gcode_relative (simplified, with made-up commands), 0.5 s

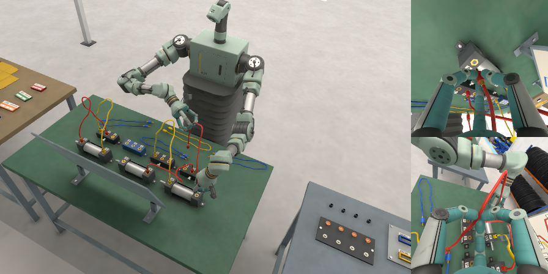R 452 69 281, 37 86 -35, 92 -39 0, 6, tips 0 -11 132, 8 6 132, -9 7 131. L 657 209 119, 7 -34 -94, 96 -24 16, 9, tips 0 12 145, 9 -7 145, -13 -7 146. Base. Camera 1346 515 1234, -65 -27 -71, -44 90 6

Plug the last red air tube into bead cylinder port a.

T1 G91 G1 X-0.6 Y0.6 Z-0.4 A0.0 B0.0 C0.0 S0.0
T2 G91 G1 X0.0 Y0.0 Z0.0 A0.0 B0.0 C0.0 S21.6
T2 M100 (thumb) 0.0 0.9 0.9
T2 M100 (index) 0.8 0.8 1.0
